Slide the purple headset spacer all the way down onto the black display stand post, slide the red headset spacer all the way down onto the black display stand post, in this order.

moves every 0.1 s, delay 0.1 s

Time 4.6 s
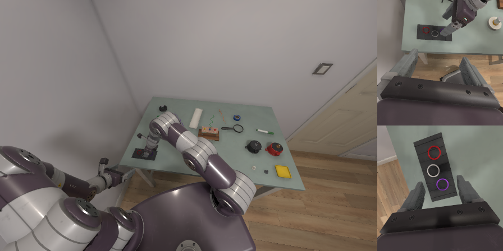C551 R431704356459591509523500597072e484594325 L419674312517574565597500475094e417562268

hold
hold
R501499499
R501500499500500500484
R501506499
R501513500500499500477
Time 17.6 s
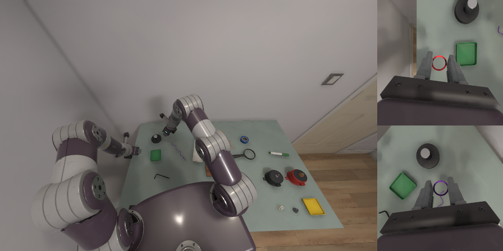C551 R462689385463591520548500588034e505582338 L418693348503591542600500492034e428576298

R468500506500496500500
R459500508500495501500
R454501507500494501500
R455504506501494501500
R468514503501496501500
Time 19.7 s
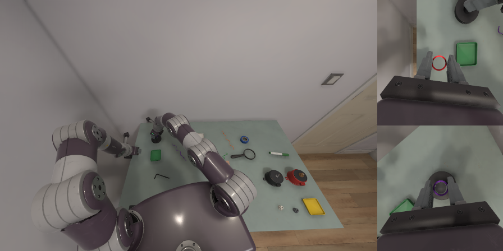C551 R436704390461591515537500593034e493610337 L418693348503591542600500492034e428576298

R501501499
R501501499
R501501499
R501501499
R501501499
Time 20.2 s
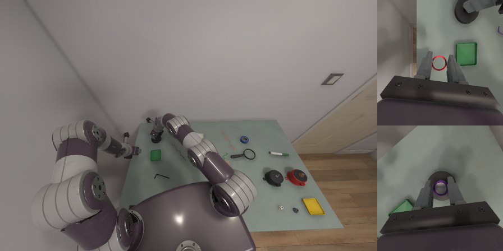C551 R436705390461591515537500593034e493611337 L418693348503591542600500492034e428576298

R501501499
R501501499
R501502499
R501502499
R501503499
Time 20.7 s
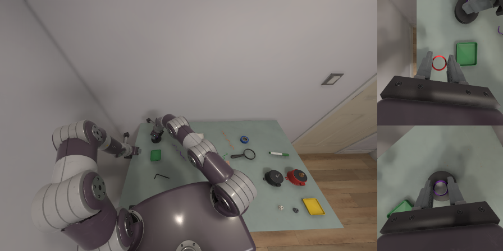C551 R436706390461591515537500593034e493613337 L418693348503591542600500492034e428576298

R502505499
R502505499
R501505499
R501504499
R501504499
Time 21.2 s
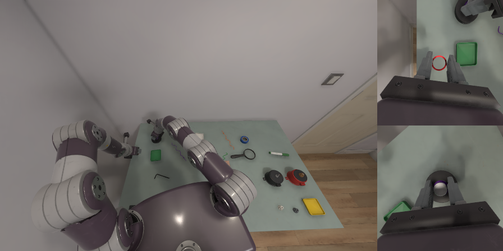C551 R436709390461591515537500593034e493615337 L418693348503591542600500492034e428576298

R501503499
R501502499
R501501499
R502502499
R502502499
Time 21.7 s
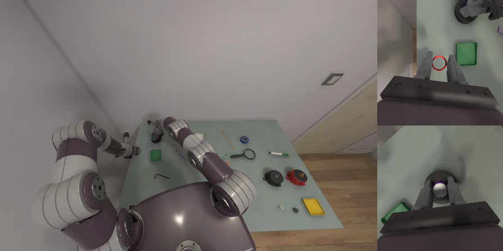C551 R436711390461591515537500593034e493618337 L418693348503591542600500492034e428576298

hold
hold
R501499500500500500500
hold
hold
hold
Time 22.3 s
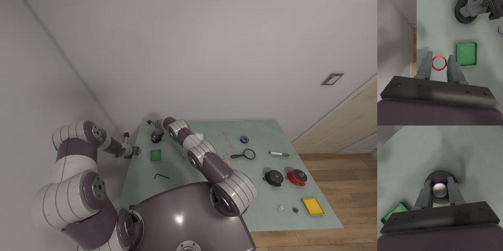C551 R436711390461591515537500593034e493618337 L418693348503591542600500492034e428576298

hold
R501499499
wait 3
R501499499500500500510
R501499499500500500508
hold
hold
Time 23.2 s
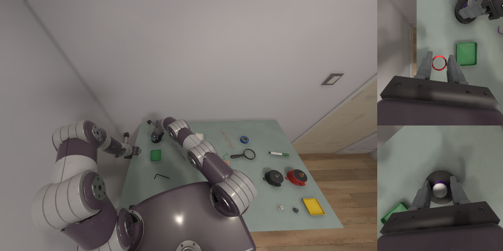C551 R436711390461591515537500593042e493618337 L418693348503591542600500492034e428576298

R501496499
R501488499
R503477500
R506464500
R514458503500502500500 L502499502
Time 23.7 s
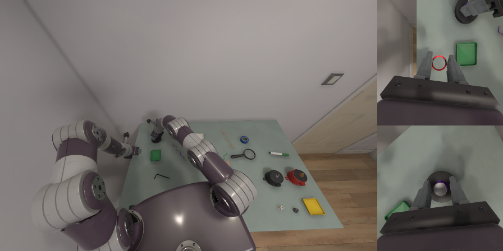C551 R436706390460591515537500593042e493613337 L418693348503591542600500492034e428576298

R530465508501505501500 L505498510500501500500
R544477511501508502500 L509498520500503500500
R551484512501509502500 L513497531500505500500
R553487511501510502500 L517497538500506500500
R555488509501510502500 L520497543501506500500
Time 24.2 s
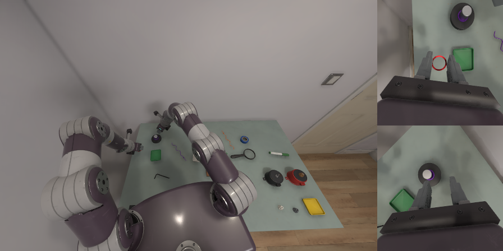C551 R452691395460589521546500589042e501592340 L421693356505591542599500488034e429577304

R556490506501510502500 L522497543501506500500
R556491502501510501500 L523496543501506500500
R555493500501510501500 L524497541501506500500
R553495499502510501500 L526499540501506500500
R548497497502509501500 L523505535501505500500
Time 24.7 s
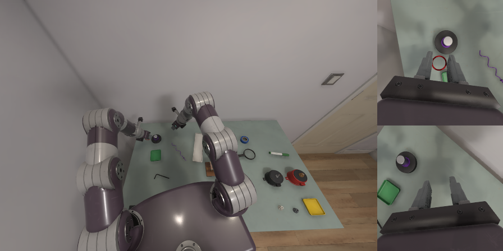C551 R480686399460586531562500579042e517581341 L432692378510591541597500477034e435581317

R537498497501507501500 L516514524501503500500
R524499497500504501500 L509521514501502500500
R511499498500502500500 L503521506
L501516501
R500500498e498499504 L500508499e500508501
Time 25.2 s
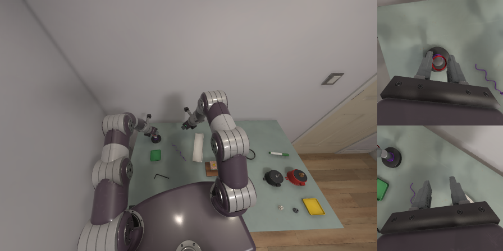C551 R496685399462585537570500572042e526579340 L438700390512591540596500472034e439594322

hold
hold
hold
hold
hold
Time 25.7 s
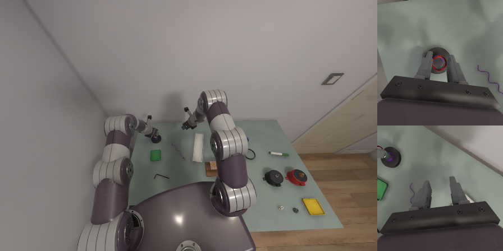C551 R496685399462585537570500572042e526578341 L439703390512591541596500472034e439596323

R499499498 L499500497
hold
L499499498
hold
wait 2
L500501498
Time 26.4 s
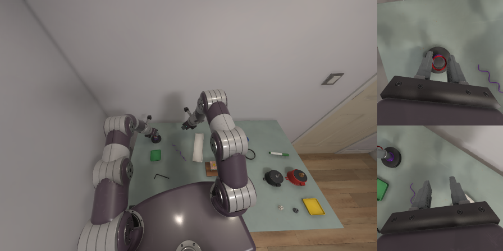C551 R496685398462585537570500572042e526578341 L438703390512591541596500472034e439596323

L500503499
L500505499
L500505499
L500504499
L500502499
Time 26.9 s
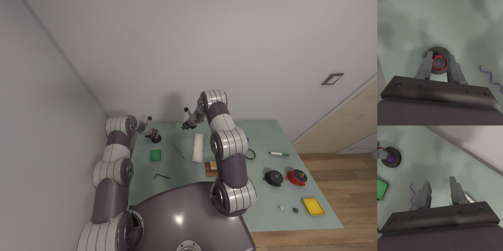C551 R496685398462585537570500572042e526578341 L438705390512591541596500472034e439598323

L500502498
hold
L500501498
L500501499
L500501499
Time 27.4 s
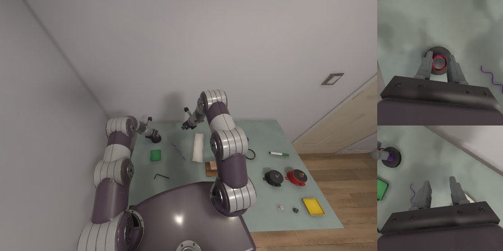C551 R496685398462585537570500572042e526578341 L438707390512591541596500472034e439599323

L500501499
hold
L500501498
L500501498
L500501498
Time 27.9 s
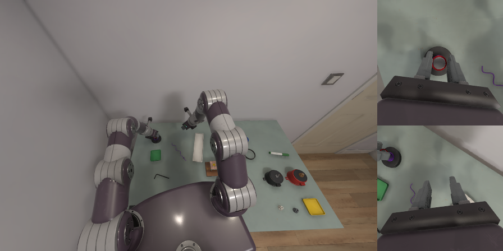C551 R496685398462585537570500572042e526578341 L438708390512591541596500472034e439600323

L500501499
L500502499
L500503498
L500504498
L500504498
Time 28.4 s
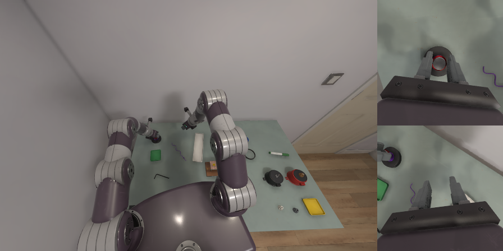C551 R496685398462585537570500572042e526578341 L438709390512591541596500472034e439601324

L500504499
L500504499
L500504498
L500503498
L500504498
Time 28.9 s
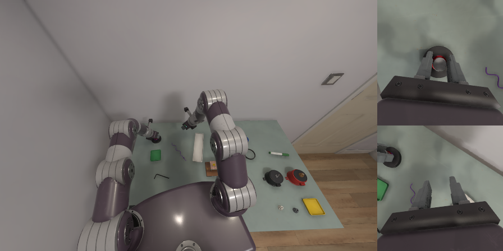C551 R496685398462585537570500572042e526578341 L438712390512591541596500472034e439604324

L500504499
L500503499
L500502498
L500502498
L500504498
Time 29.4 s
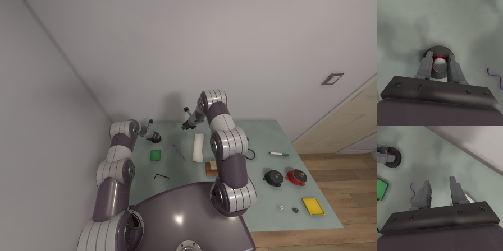C551 R496685399462585537570500572042e526578341 L438713390512590541596500472034e438605324

L500505498
L500499499
hold
hold
hold
